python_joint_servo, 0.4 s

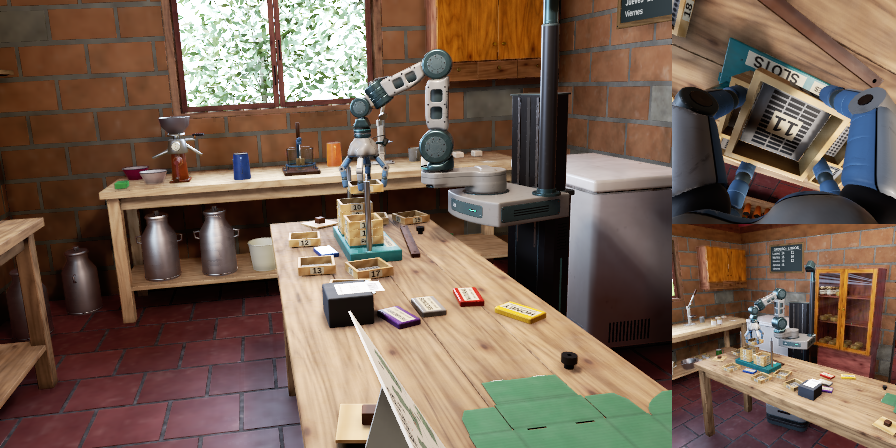R joints 21 13 -9 132 0 57 -89, 424 -203 222, 0 0 -100, 57 82 0, 115, tips 0 -67 157, 67 0 158, 0 67 158, -67 0 158. Torso joints 595. Base. Camera 1285 1737 567, -35 -91 -22, -93 37 -5
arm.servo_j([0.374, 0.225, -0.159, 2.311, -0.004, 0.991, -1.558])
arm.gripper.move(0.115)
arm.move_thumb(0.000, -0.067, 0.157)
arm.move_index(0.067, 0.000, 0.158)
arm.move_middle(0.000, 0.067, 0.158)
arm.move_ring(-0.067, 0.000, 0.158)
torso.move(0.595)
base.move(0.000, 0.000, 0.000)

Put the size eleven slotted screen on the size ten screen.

arm.servo_j([0.372, 0.224, -0.162, 2.312, -0.004, 0.992, -1.556])
arm.gripper.move(0.101)
arm.move_thumb(0.000, -0.052, 0.157)
arm.move_index(0.043, 0.000, 0.157)
arm.move_middle(0.000, 0.042, 0.157)
arm.move_ring(-0.042, 0.000, 0.157)
base.move(0.029, -0.001, -0.084)
